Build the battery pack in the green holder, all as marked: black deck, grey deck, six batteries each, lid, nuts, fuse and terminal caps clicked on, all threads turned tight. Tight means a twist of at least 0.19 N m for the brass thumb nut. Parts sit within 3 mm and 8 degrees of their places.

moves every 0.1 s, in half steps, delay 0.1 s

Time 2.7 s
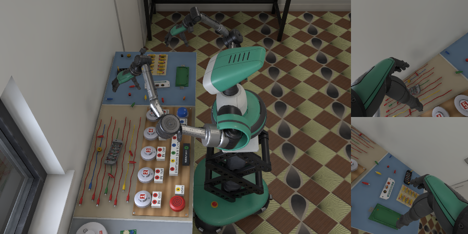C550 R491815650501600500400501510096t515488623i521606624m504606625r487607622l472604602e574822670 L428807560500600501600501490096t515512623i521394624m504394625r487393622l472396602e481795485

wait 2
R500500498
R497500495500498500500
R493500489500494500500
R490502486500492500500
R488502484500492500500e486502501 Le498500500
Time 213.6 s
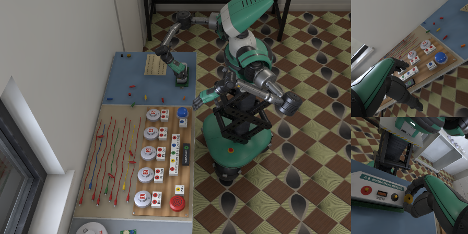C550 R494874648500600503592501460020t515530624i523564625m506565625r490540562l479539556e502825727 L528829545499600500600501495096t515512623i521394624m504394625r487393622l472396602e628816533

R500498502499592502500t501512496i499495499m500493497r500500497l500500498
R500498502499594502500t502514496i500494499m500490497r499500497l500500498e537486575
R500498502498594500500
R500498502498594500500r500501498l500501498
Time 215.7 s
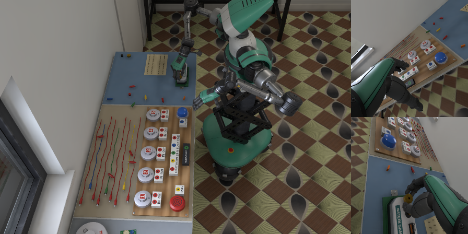C550 R495874647501600502446502416022t516529624i524566625m506567625r490543556l478542551e514818752 L528829545499600500600501495096t515512623i521394624m504394625r487393622l472396602e628816533

R500496500498410499500i500502500
R498498500498406500500i500501500e482506476
R500500498498400500500t500498500r500499502l500499501
R500500500500394498500r500498504l501498503
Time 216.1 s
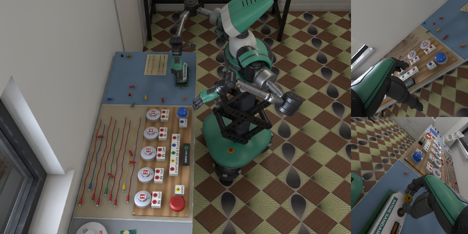C550 R495874648501600502509502400027t516527624i524568625m506569625r490543556l478542551e513818751 L528829545499600500600501495096t515512623i521394624m504394625r487393622l472396602e628816533

R500500500500388498500t500498501r501497505l501498506e455516423
R500498500500386500500t500498501i500501501r500499506l500500504
R500498498500384500500l500499502
R500500498502382500500r500501503l500500502e466500395
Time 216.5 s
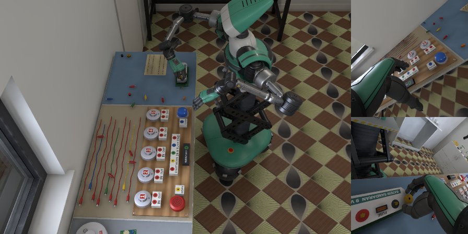C550 R494874648501600501577500436029t515525624i524569625m506570626r490540561l478540556e505822736 L528829545499600499600501495096t515512623i521394624m504394625r487393622l472396602e628816533

R500500498502384501500r500500502
R500500500502412501500r500500502
R500500500502458501500l501500502
R499500502r500499501
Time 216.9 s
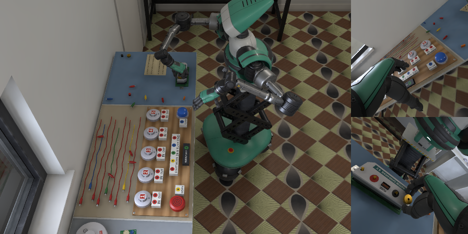C550 R494874647500600502600499507030t515524625i524569626m506570626r490541565l478540558e499822717 L528829545499600500600501495096t515512623i521394624m504394625r487393622l472396602e628816533

Rr500499501
R500500502500500500500l500499501
hold
Rt500504500i500495500m500496500
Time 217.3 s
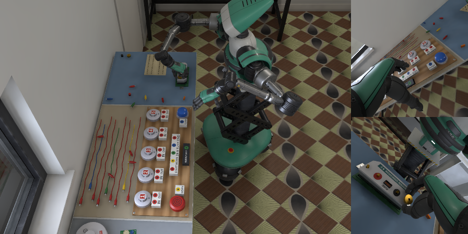C550 R494874648500600502599500512031t515524625i524569626m506570626r490540566l479539559e499822716 L528829545499600499600501495096t515512623i521394624m504394625r487393622l472396602e628816533

Rt500510500i500490500m500491500
R500500500500502502500t500503499i500497499m500498499
R500500500500504502500t500507498i499497499m500497499r500500499l501500499
R500500500500508500500t501513496i499496498m500495497r500500497l501500497
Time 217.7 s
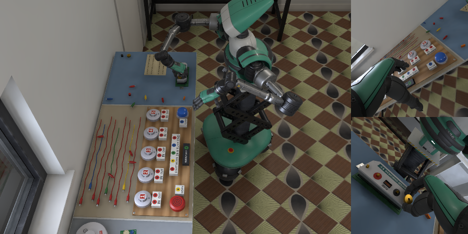C550 R494874648500600502599500512021t515528625i524563626m506565626r490540566l478539560e499822716 L528829545499600500600501495096t515512623i521394624m504394625r487393622l472396602e628816533

R500500500500522500500t501517495i499492498m500492497e502496518
R500498502500542500500r500500497l501500497
R500498502500566500500m500492497r500500497l501501497
R500498502500582500500e517500570
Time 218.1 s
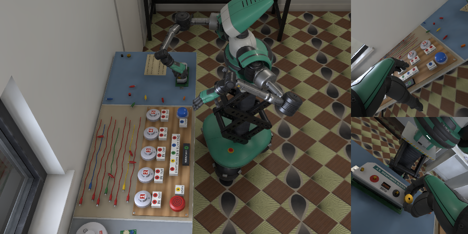C550 R494874648500600502600501495018t514531624i524562625m506565625r490540563l479539557e500822720 L528829545499600500600501495096t515512623i521394624m504394625r487393622l472396602e628816533

R500498502499590502500t503515496i498493498r500500497l500500498
R500498502499592502500r500500497l500500498
R500498502498594500500e536490582
R500498502498594500500
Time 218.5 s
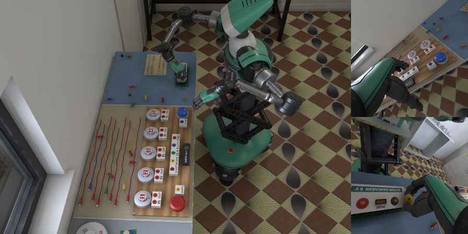C550 R494874648500600503578502438018t514531624i524562625m506565625r490540560l479539554e504822735 L528829545499600500600501495096t515512623i521394624m504394625r487393622l472396602e628816533

R500498502499592502500t504515495r500501498l500501498
R500500502500592500500
R500500502498590500500e531474544
R500500502499588502500i499492497m499491497r499501499l500501499
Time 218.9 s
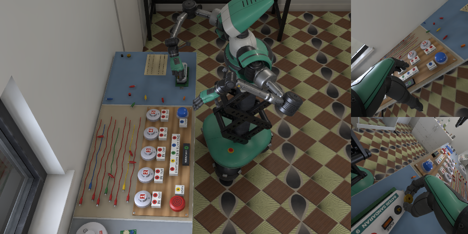C550 R494874647501600502522502403018t515531624i524563625m506565625r490540557l479540552e512819748 L528829545499600500600501495096t515512623i521394624m504394625r487393622l472396602e628816533

R500500502500588502500
R502500500500588502500e503504505
R500500500500590502500t503514496i498491497r500502499l500501500
R500500500499588502500
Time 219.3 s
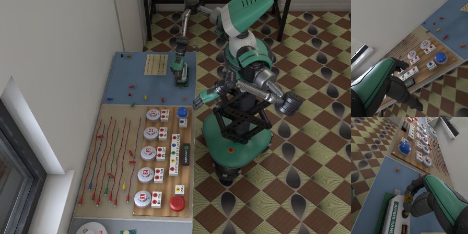C550 R495874647501600501460502408018t515532624i524563625m506565625r490541556l478541551e515816753 L528829545499600500600501495096t515512623i521394624m504394625r487393622l472396602e628816533

R498498500499560502500
R498498500500526502500
hold
hold
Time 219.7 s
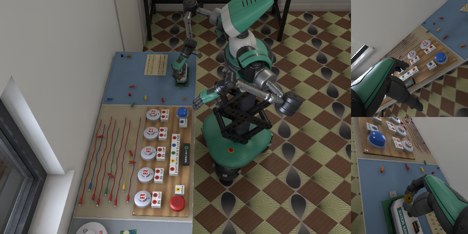C550 R495874647501600500425500433018t516531624i524563625m506565625r490543556l478542551e512817749 L528829545499600500600501495096t515512623i521394624m504394625r487393622l472396602e628816533

R500500502500498500500t501512497i499493498m500494498
R500500502500490500500t500504499i500497499m500498499
R500500502502460500500t500499500i500501500m500501500e512490518
R500500502502428500500t500499500i500501500m500501500
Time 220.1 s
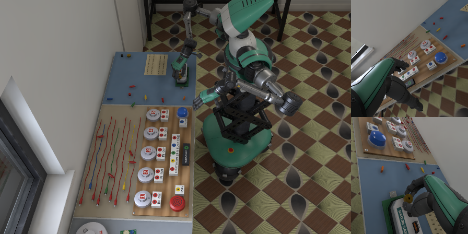C550 R495874647501600500427500432019t516531624i524563625m506565625r490543556l478542551e512817750 L528829545499600500600501495096t515512623i521394624m504394625r487393622l472396602e628816533

R500498502500412500500t499498500i500502500m500502500
R499498502498408500500t499498500i500502500m500502500
R498498500498408499500t499497500i500503500m500503500e491504490
R500498500498406499500e482504478
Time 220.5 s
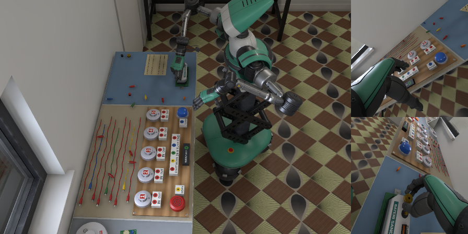C550 R495874647501600502476502403023t516529624i524567625m506567625r490543556l478542551e515816753 L528829545499600500600501495096t515512623i521394624m504394625r487393622l472396602e628816533

R500498500500402498500t500498500m500501500
R500498500500396500500t500498500r500497503l500500503
R502502500500388498500i499501500r500498506l501498505e455518423
R500500500500384498500t499498500m501500500r500499505l501497506
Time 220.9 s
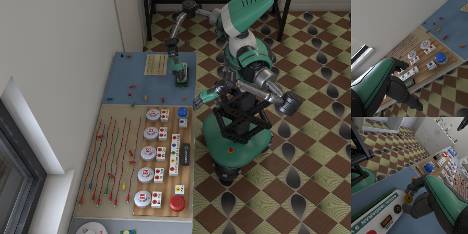C550 R495874648501600502544501410028t516526624i524569625m506569625r490542556l478542551e509819745 L528829545499600499600501495096t515512623i521394624m504394625r487393622l472396602e628816533

R500498498500384500500r500500503l500499503
R500498498500384502500r500500502l500500502e467500399
R500500500500384502500r500500502l500500502
R500500500502412501500r500500502
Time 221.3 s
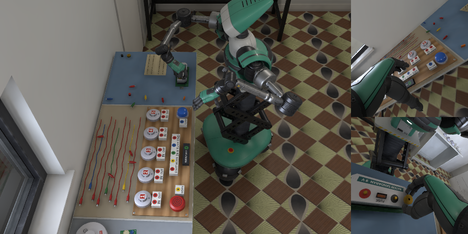C550 R494874648501600501596500473030t515524624i523569625m506569625r490540562l478540557e501821726 L528829545499600499600501495096t515512623i521394624m504394625r487393622l472396602e628816533

R500502500502456501500r500500502
R499500502502488501500r500500502l501500501
Rr500500502
Rl501499501
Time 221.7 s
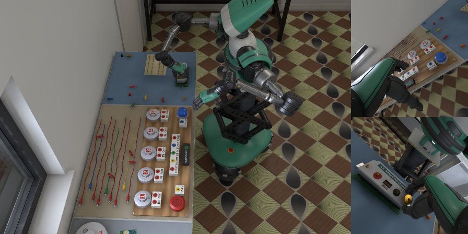C550 R494874648500600502599500513030t515524624i523569625m507569625r490540564l478540559e499821716 L528829545499600500600501495096t515512623i521394624m504394625r487393622l472396602e628816533

hold
Rt500503500i500497500m500497500
R500500498500502500500t500508500i500492500m500491500
Rt500511500i500489500m500489500
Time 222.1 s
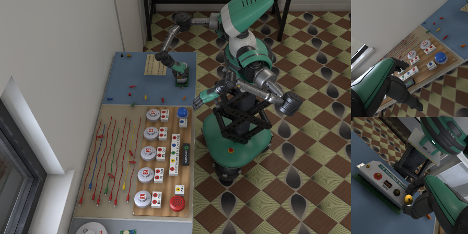C550 R494874648500600502599500512029t515525624i523569625m507569625r490540566l479539560e499821716 L528829545499600500600501495096t515512623i521394624m504394625r487393622l472396602e628816533

R500500500500504500500t500502500i500499500m500499500e501492504
R500500502500508500500t501507498i500500499m499498498r500500498l500501498
R499500502500524500500t501514495i499498498m499495496r500500497l500500497
R500500500500542500500t502513496i499496498l501500497
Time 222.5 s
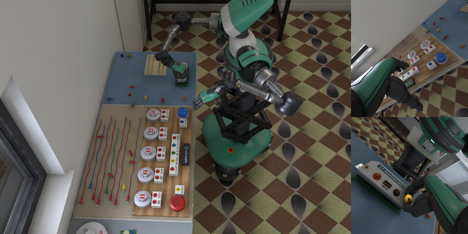C550 R494874648500600502600500509021t515528625i524564625m506565626r490540565l479539559e499820717 L528829545499600500600501495096t515512623i521394624m504394625r487393622l472396602e628816533

R500498502500564502500t502512496r500500497l501500497
R502498501500582502500t501508498i500497499m500495498r500500497e517498572
R500498502499592502500l500500498
R500498502498592500500t501510497i499496499m500494498r500500497l500500498e530492583
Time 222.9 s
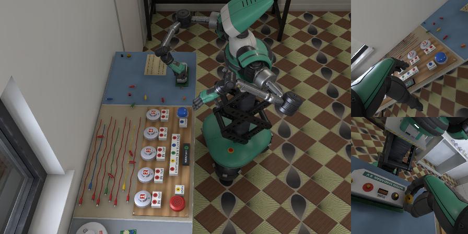C550 R494874648500600503594501467019t515530624i523563624m506565625r490540561l479539556e501821727 L528829545499600500600501495096t515512623i521394624m504394625r487393622l472396602e628816533

R500498502498592500500t501512497i499495499m500493498l500500498
R500498502498594500500t502513496m500493497r500501497l500501498
R500498502499594502500t502515496i499493499m500491497l500501498e539482569
R500498502499592502500i499493498
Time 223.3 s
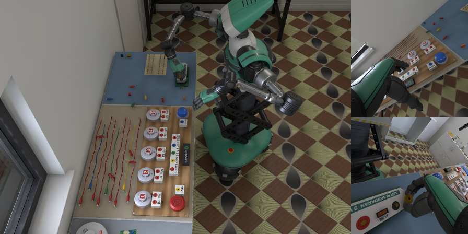C550 R494874648501600503553502415019t515531624i523563625m506565625r490540558l479540553e508819743 L528829545499600500600501495096t515512623i521394624m504394625r487393622l472396602e628816533

R500498502498590500500t502514496m500490497r499501499l500501499
R500500500498588500500e524470531
R500500500500586502500
R502500500500586502500r500501499l500501499e503498505
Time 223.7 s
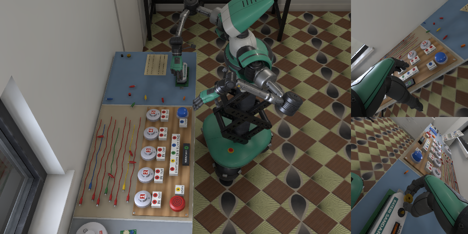C550 R495874647501600502491502400018t515531624i524563625m507565625r490541557l478541552e514814752 L528829545499600500600501495096t515512623i521394624m504394625r487393622l472396602e628816533

R502500500500588500500
R500500500499588502500
R498500499499562502500
R498498500499528502500
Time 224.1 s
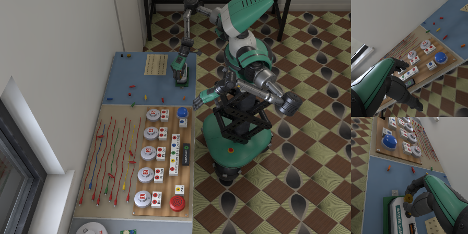C550 R495874647501600501434501425018t515531624i524563625m507565625r490542556l478542551e513814750 L528829545499600500600501495096t515512623i521394624m504394625r487393622l472396602e628816533

Rt501513496m499492496r500501500
Rt501509498i499495499m499493498
R500500500502500500500t501508498i499496499m499494498
Rt500503499i500498499m500498499
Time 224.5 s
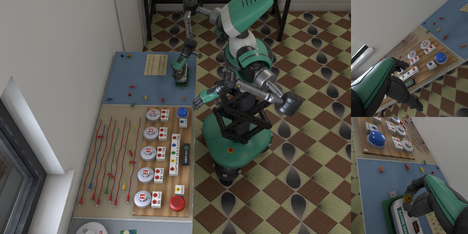C550 R494874647500600500426500433018t515531624i524563625m506564625r490543556l478542551e512815749 L528829545499600500600501495096t515512623i521394624m504394625r487393622l472396602e628816533

R500500502500494500500t500501500i500501500m501500500r500499500
R500500502500468500500t500499500m501501500
R500500502502436500500t500499500i500502500m500502500e518490524
R500498502500416500500t500498500i500502500m500503500
